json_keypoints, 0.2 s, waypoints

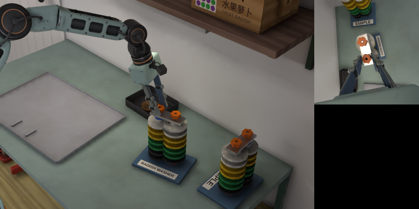R 674 -107 239, 19 -21 -96, -96 -26 -14, 34. Base. Camera -164 -939 1116, 57 57 -59, 71 -70 0
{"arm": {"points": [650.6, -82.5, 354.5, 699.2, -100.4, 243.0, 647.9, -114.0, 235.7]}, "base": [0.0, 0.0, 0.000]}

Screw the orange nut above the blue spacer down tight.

{"arm": {"points": [654.6, -77.2, 355.4, 699.3, -106.5, 244.9, 649.2, -103.6, 235.7]}, "base": [0.0, 0.1, 0.001]}
